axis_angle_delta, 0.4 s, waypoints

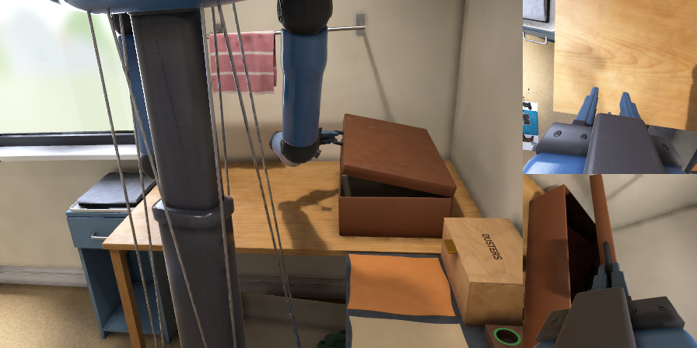R 620 -145 1003, 77 -63 -13, 3 -17 99, 12. L 342 358 982, 20 4 -98, 20 -98 0, 41. Base. Camera -895 -507 1516, 85 37 -38, 37 -93 -8

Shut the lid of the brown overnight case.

right position: -0.3 0.9 -2.4; rotation: -0.91 -0.25 0.35 1.7; gripper: 1.0
left position: -0.1 0.1 0.1; rotation: -0.57 -0.82 0.00 0.1
base: 0.0 0.0 0.0
